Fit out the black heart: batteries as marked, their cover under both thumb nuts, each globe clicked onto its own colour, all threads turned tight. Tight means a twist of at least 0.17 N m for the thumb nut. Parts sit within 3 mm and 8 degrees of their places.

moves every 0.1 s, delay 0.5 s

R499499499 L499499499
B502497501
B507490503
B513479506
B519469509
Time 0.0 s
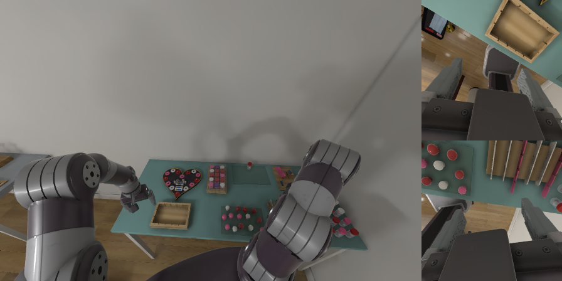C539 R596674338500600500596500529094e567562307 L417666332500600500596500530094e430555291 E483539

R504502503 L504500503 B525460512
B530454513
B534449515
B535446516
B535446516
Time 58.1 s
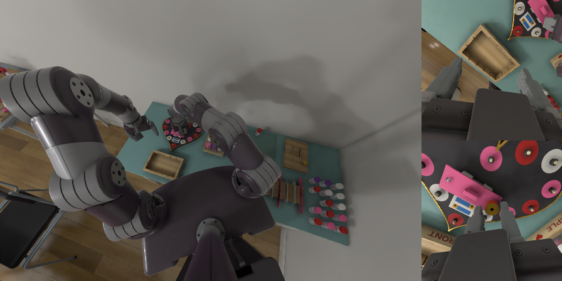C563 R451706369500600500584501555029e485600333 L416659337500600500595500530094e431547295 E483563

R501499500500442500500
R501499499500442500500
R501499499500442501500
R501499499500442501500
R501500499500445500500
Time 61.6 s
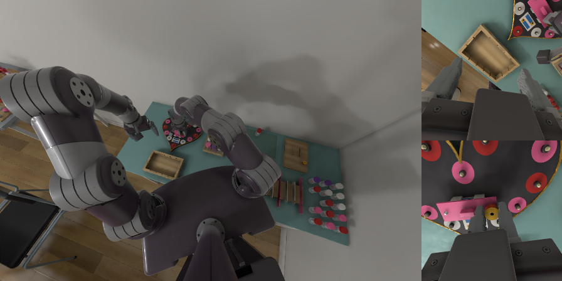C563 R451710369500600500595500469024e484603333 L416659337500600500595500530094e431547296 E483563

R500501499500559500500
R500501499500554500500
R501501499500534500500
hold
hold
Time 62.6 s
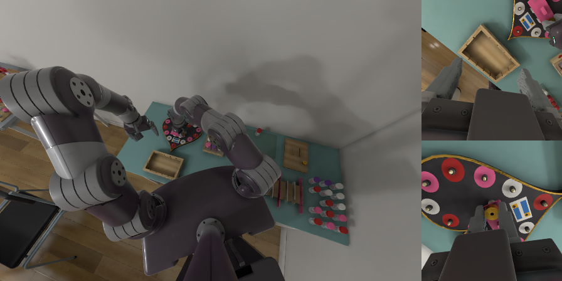C563 R451710369500600500447500415024e484603334 L416659337500600500595500530094e431547296 E483563

R501499499500500500510
R501499499500500500505
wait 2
R500497500500491500500
R500492500501470501500
R500490499501451501500
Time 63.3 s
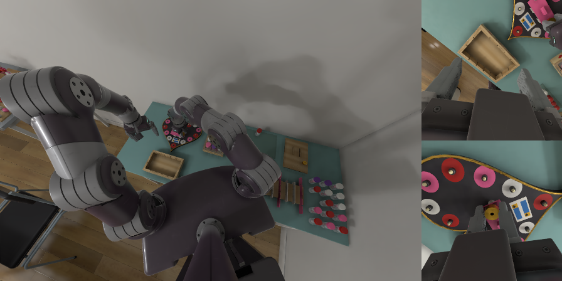C563 R451710369500600500447500415034e484603333 L416659337500600500595500530094e431547295 E483563

R501493498500444500500
R501497499499443500500
R501499500499442501500
R501500500500442501500
R501499499500442500500
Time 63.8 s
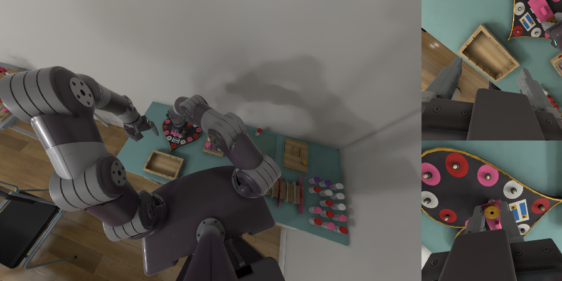C563 R451708369500600500464500407029e485601333 L416659337500600500595500530094e431547295 E483563

R501498499500442500500
R501499499500442500500
R501499499500443500500
R500499499500442500500
R501499499500443501500
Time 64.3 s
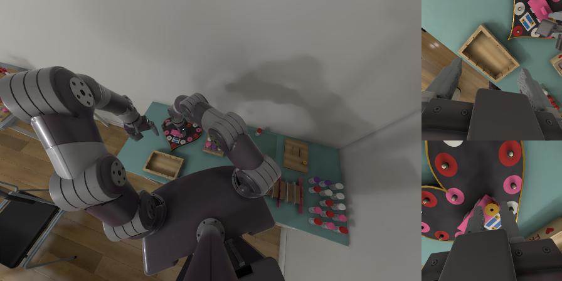C563 R451707369499600500564500423029e485600333 L416659337500600500595500530094e431547295 E483563

R501500499499442501500
R501499499500443500500
R501499500500442500500
R501499500500442500500
R501499499500442500500
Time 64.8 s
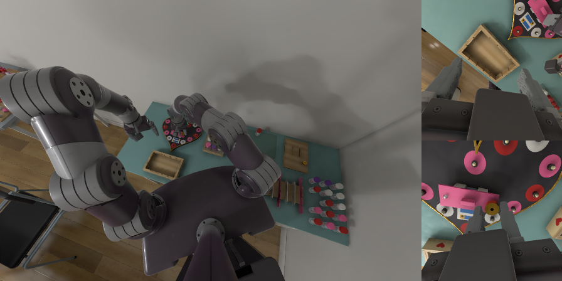C563 R451707369500600500598500520029e484600333 L416659337500600500595500530094e431547295 E483563

R501499499500442500500
R501499499500443500500
R501499500500443501500
R501499500500442501500
R501499499500442500500
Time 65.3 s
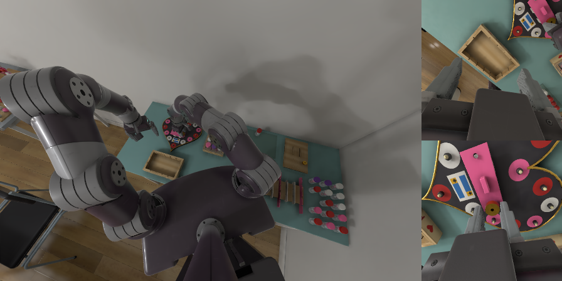C563 R451707369500600499529500596029e484600333 L416659337500600500595500530094e431547295 E483563

R500499499500442500500
R500501499500451500500
R501506499500473501500
R501508499
R501505500500499500500
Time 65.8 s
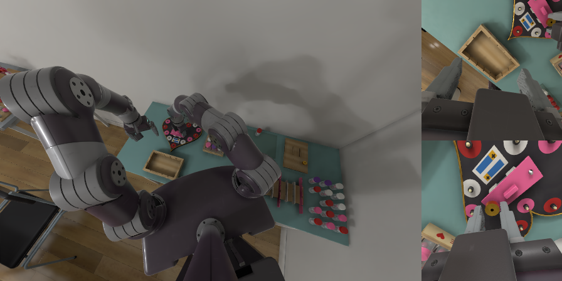C563 R451707369500600500430500571029e484600333 L416659337500600500595500530094e431547295 E483563

R501501500500500500471
hold
hold
hold
R501499499500509500500
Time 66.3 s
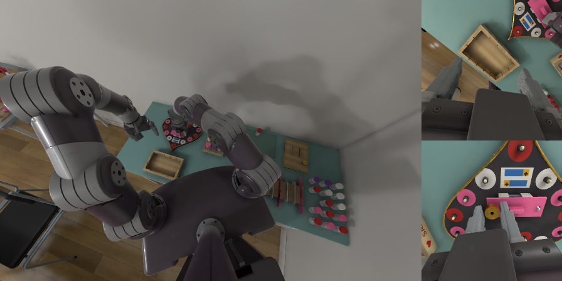C563 R451709369500600500401500512029e484602333 L416659337500600500595500530094e431547295 E483563

R501500499500531500500
R501501499501550500500
R501501499501557499500
R501501499500557499500
R501501499500558500500
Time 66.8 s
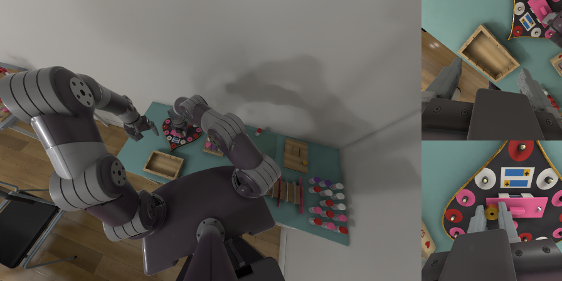C563 R451710369500600500401500512023e484602333 L416659337500600500595500530094e431547295 E483563

R501501499500558500500
R501501499500558500500
R501501499500557500500
R501501498500558500500
R501501498500558500500
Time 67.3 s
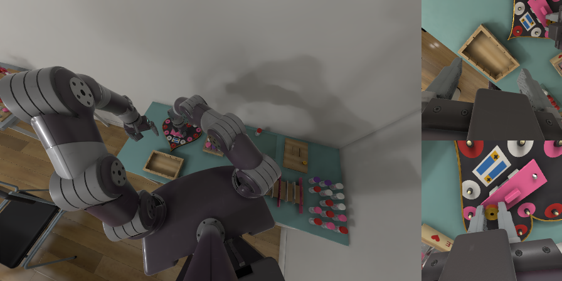C563 R451710369500600500442500582022e484602334 L416659337500600500595500530094e431547296 E483563

R501501498500558500500
R501501498500558500500
R501501498500558500500
R501501498500558500500
R501501498500557500500
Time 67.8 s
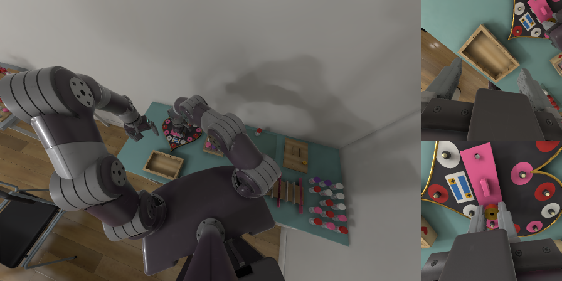C563 R451710369500600500544500590022e484602334 L416659337500600500595500530094e431547296 E483563

R501501498500558500500
R501501498500558500500
R501501498500558499500
R500501498500558499500
R500501498500558500500
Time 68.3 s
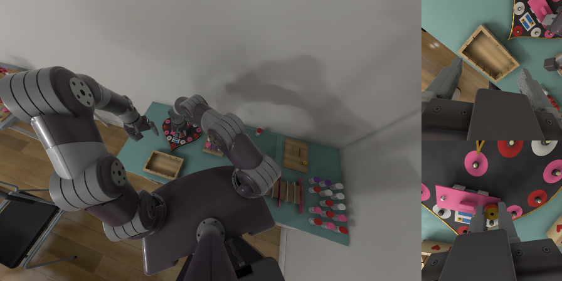C563 R451710369500600500600500504022e484602334 L416659337500600500595500530094e431547295 E483563

R501501499500558500500
R501501499500558500500
R501501499500558500500
R501501499500549500500
R501501499500527500500
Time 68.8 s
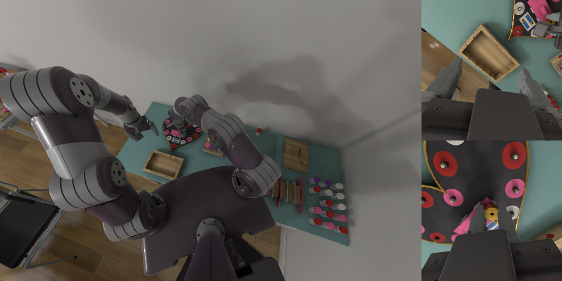C563 R451710369500600500551500414022e484602334 L416659337500600500595500530094e431547295 E483563

R501501499500508500500
hold
hold
R501499499500500500500
hold
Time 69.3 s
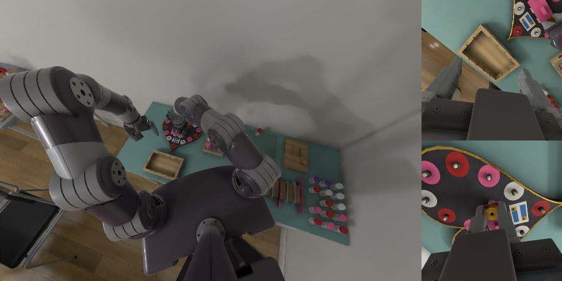C563 R451710369500600500452500412022e484602334 L416659337500600500595500530094e431547296 E483563

hold
hold
R501499499500500500510
R501499499500500500507
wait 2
R501498500500494500500
R501493500500473500500
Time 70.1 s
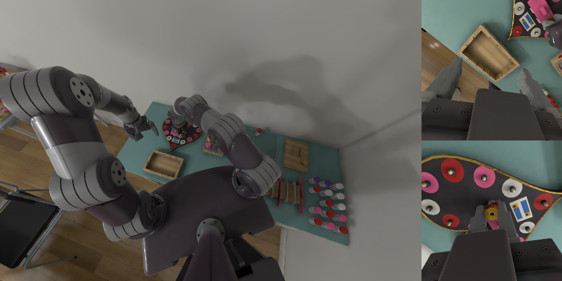C563 R451710369500600500446500416022e484602334 L416659337500600500595500530094e431547295 E483563

R500490499500453500500
R500492499500444500500
R501496499500442500500
R501499499499442500500
R501500499499442500500
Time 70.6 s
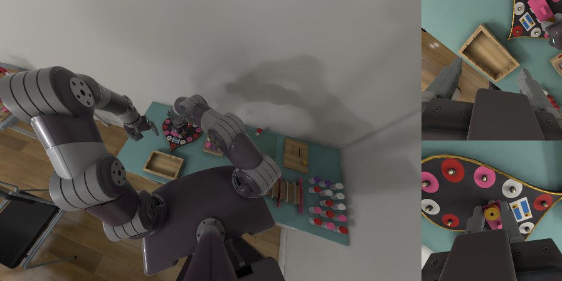C563 R451710369500600500448500414029e484602334 L416659337500600500595500530094e431547295 E483563

R501499500500442501500
R501499500500443501500
R501499499500442500500
R501499499500441500500
R501499499500442500500
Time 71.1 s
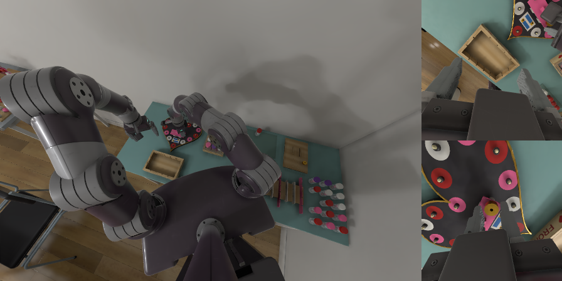C563 R451707369500600500542500409029e484600333 L416659337500600500595500530094e431547296 E483563

R501499499500443500500
R501499499500442500500
R501499499500443500500
R501499499500442500500
R501499500500442500500
